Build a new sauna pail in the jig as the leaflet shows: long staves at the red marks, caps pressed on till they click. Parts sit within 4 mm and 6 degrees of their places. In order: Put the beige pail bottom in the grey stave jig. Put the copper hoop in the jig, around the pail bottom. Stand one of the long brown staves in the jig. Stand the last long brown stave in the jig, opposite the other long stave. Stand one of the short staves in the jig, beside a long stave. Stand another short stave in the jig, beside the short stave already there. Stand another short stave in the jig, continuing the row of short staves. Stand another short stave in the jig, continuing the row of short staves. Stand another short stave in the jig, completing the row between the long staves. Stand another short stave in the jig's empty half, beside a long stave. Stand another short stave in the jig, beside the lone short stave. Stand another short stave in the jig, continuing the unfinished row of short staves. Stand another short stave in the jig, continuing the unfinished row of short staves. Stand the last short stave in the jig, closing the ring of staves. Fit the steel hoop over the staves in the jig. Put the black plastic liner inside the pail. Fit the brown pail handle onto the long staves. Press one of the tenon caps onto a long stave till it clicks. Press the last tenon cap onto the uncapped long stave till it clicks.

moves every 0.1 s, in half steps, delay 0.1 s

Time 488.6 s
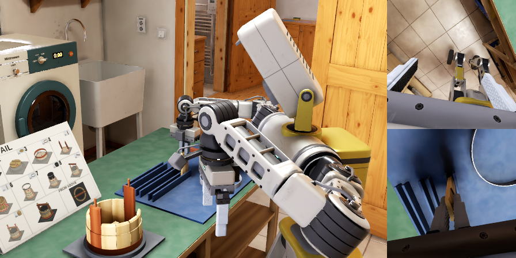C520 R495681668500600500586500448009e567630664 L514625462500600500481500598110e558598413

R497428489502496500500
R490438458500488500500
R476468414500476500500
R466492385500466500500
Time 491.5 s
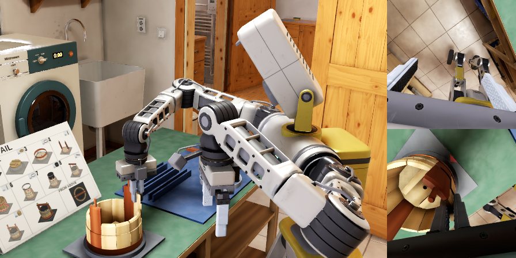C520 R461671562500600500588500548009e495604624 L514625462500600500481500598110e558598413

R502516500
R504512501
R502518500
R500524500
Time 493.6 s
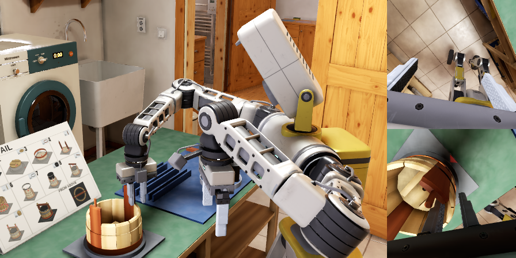C520 R462670562500600500588500547026e495603624 L514625462500600500481500598110e558598413

R514394520500496500500
R535420550500490500500
R552464574500486498500
R563514587500484498500
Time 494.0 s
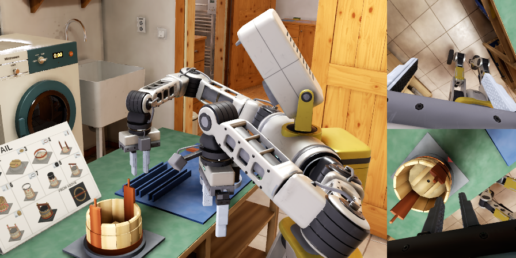C520 R465648567499600500586501550026e501595630 L513625462500600500481500598110e558598413

R566546592502482499500
R568558595502482500500
R568558595500484500500
R568558593500484498500
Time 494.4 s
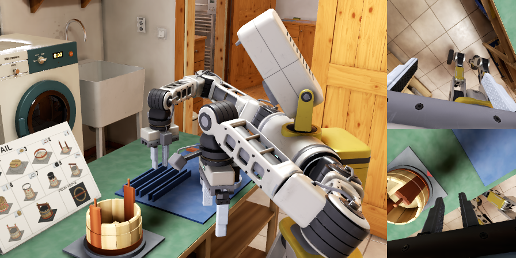C520 R479654586499600500579500561026e515603649 L513625462500600500481500598110e558598413

R568558593500482498500
R566556592500482498500
R566556592500484500500
R568556593502484500500e637558519
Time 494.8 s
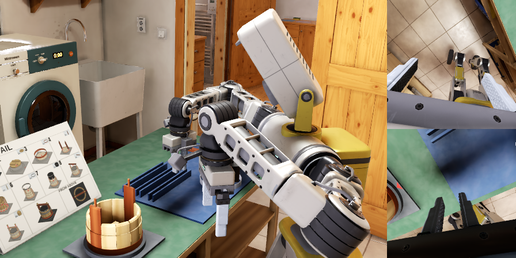C520 R494667607500600500571500571026e540616662 L514625462500600500481500598110e558598413

R568556593502482500503e641552503
R567556590500482500500e639542488
R565556590500484498500e629530478
R561552587502484499500e616520471
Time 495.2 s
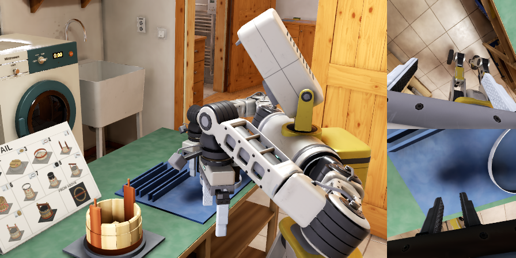C520 R508679627500600499561501579029e571627664 L514625462500600500481500598110e558598413

R554544575502486500500e590508468
R540532555500490500500e561502476
R523518532500494500500e532500485
R509508513
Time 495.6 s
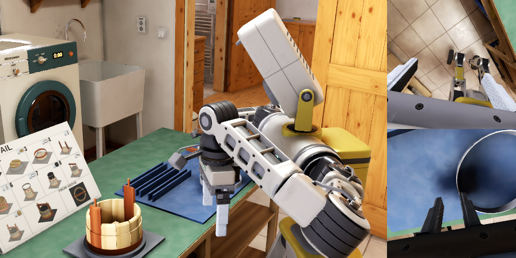C520 R519688641500600500554500584029e590629658 L514625462500600500481500598110e558598413

hold
hold
hold
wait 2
R498500500
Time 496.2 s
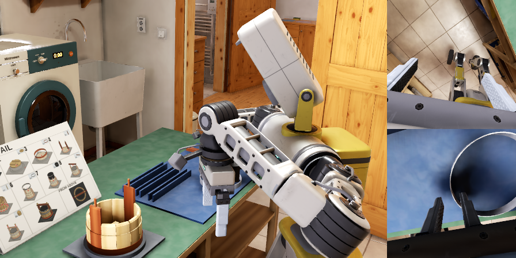C520 R521690644500600500552500585029e592629657 L514625462500600500481500598110e558598413

hold
hold
hold
R500520500
R500538500
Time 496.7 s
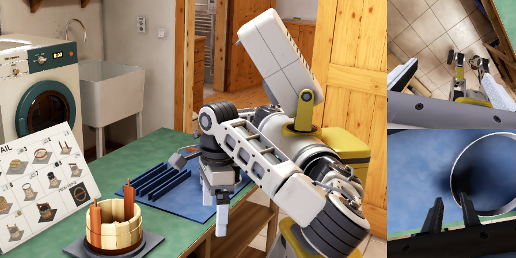C520 R521690644500600500552500585029e592629657 L514625462500600500481500598110e558598413

R500546500e493504502
R500542500e496508501
R500526500
R500508500502500500471
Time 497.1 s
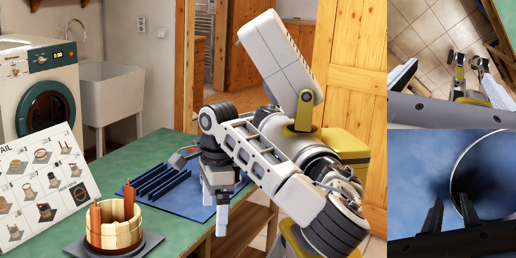C520 R521699644500600500552500585029e590630657 L514625462500600500481500598110e558598413

hold
hold
hold
R500496500
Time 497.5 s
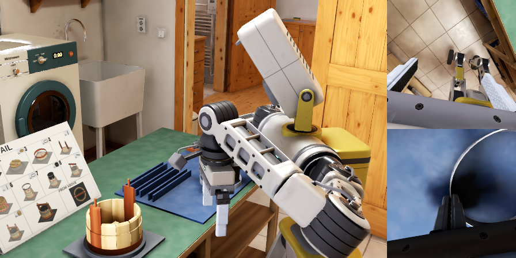C520 R521700644500600501552500585002e590630658 L514625462500600500481500598110e558598413

R500478500
R499458496500498500500
R487438476500486498500e488498507
R473424452500474498500
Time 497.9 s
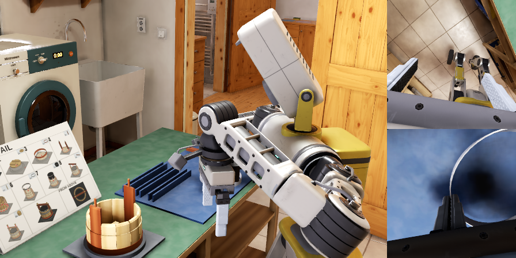C520 R521695644499600500552500586002e591629657 L514625462500600500481500598110e558598413

R459418430500464500500
R452420418500458500500
R449420414500456500500
R449418412500454498500
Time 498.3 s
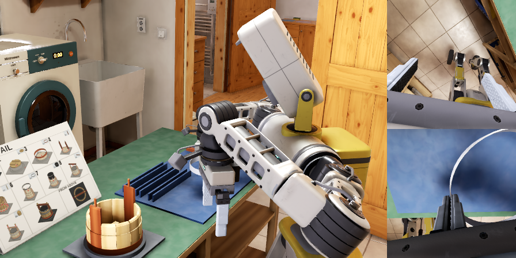C520 R513678630499600500529500596002e577627662 L514625462500600500481500598110e558598413

R449422412500454498500
R448426409498452500500
R445434404498450500500
R442442399500448500500
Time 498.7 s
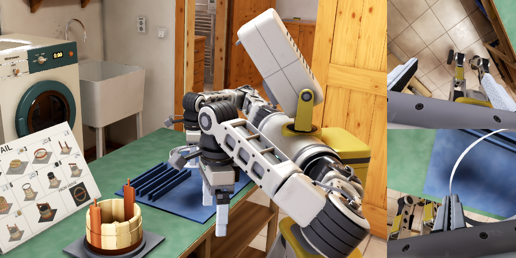C520 R503663613500600501499499600002e548618664 L514625462500600500481500598110e558598413

R439452397500446500500e372434442
R438460392500446502500
R438470392500444502500
R436480390500442500500
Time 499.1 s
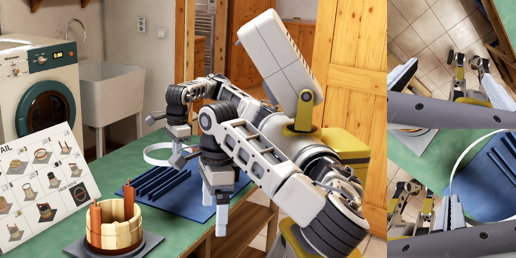C520 R490651591501600501460500592002e520604652 L513625462500600500481500598110e558598413

R435490387498442501500
R435500387498442501500
R436506392500444502500e435488396
R440508401500448502500e448492399
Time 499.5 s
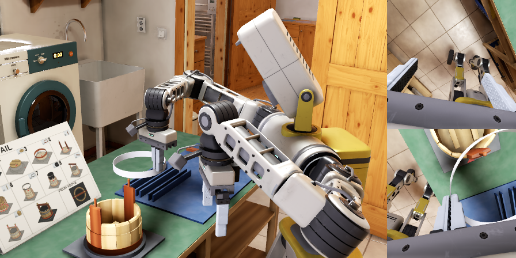C520 R475647564501600500421501562002e500599631 L514625462500600500481500598110e558598413

R453508423500460502500
R467506449500474502500
R481502477500486502500
hold
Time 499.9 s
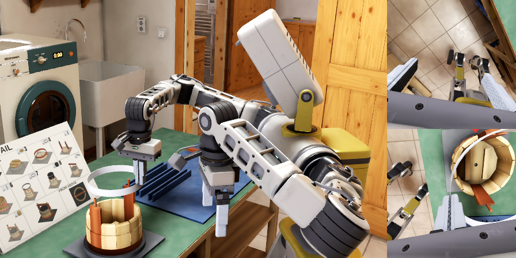C520 R465649546501600500406501535002e492598613 L513625462500600500481500598110e558598413

R498500501500500502500
hold
hold
hold
R500500502
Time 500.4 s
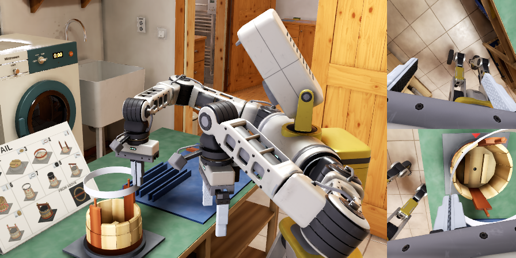C520 R464649545500600500406500533002e491598612 L514625462500600500481500598110e558598413

hold
R500500502
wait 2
R500522502501500504500
R500542502501500506500
R500550502
